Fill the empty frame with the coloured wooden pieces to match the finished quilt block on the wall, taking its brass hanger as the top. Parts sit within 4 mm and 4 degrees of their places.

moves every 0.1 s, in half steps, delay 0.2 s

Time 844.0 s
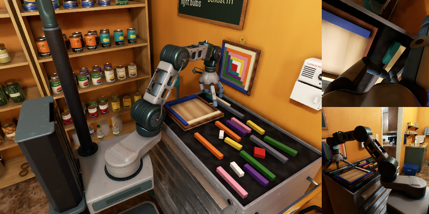C532 R565641505500600500599500512033t500529621i629500634m500581658r371500633e513567455

hold
hold
R509488499502492496500t500485516i496500504m500494500r505500505
R519480500502482492500t500449537m500488500
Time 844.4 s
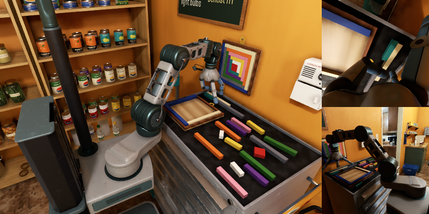C532 R565639505500600500599500512033t500529621i629500634m500580657r371500633e513567455

R531482499504474488500i496500504m500488500r504500504
R537492497504468485500m500488500
R541502497505466482500m500488500
R541510497506466484500m500488500
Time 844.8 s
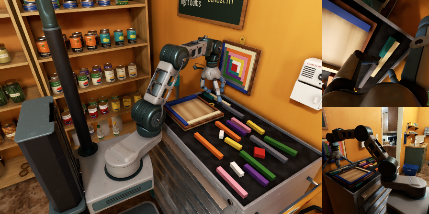C532 R568636505505600502597494524063t500489653i625500637m500571657r375500638e513566454

R537520497506474487500m500488500
R529526497504484492500m500488500
R516518499502492496500m500488500
R510510501m500488500
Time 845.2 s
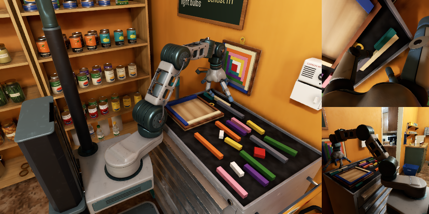C532 R578638504516598509587482546058t500478658i624500638m500555658r376500638e514565450

Rm500488500
Rm500487500
Rm500487500
Rm500487500
